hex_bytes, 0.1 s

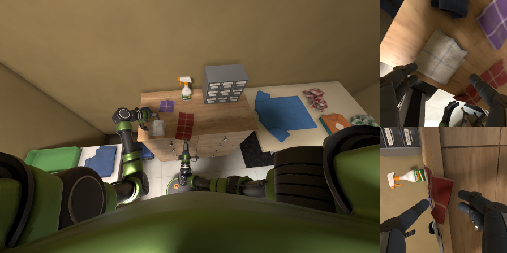R -29 854 306, -1 29 96, 1 96 -29, 50, tips 0 -34 146, 12 33 147, -12 33 147. L -257 757 414, 17 98 14, 77 -22 60, 89, tips 0 54 145, 12 -53 147, -12 -53 147. Base. Camera 1015, 0 89 46, 100 0 0

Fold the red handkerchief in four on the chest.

7EF8078098187F47FB9B08008008008008008008008008007FF7F17F67F77FA82249B800800800800800800800800800800800800
